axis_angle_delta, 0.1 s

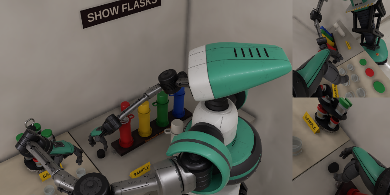R 558 -63 68, 0 0 -100, 99 -15 0, 62, tips 15 9 124, 24 85 126, 7 86 126, -10 40 66, -22 39 59. L 497 217 256, -2 0 -100, 47 88 0, 58, tips 15 -10 124, 24 -83 125, 7 -83 125, -10 -40 66, -22 -39 60. Base. Camera -81 758 1116, 33 -73 -60, -92 -38 -3

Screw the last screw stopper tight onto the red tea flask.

right position: 0.0 0.1 -0.2; rotation: 0.04 0.29 0.96 0.1; gripper: 6.2; thumb: 0.0 0.0 0.0; index: 0.0 0.0 0.0; middle: 0.0 0.0 0.0; ring: 0.0 -0.1 -0.1; little: 0.0 0.0 0.0
left gripper: 5.8; thumb: 0.0 0.0 0.0; index: 0.0 0.0 0.0; middle: 0.0 0.0 0.0; ring: 0.0 0.0 0.0; little: 0.0 0.0 0.0
base: 0.0 0.0 0.0
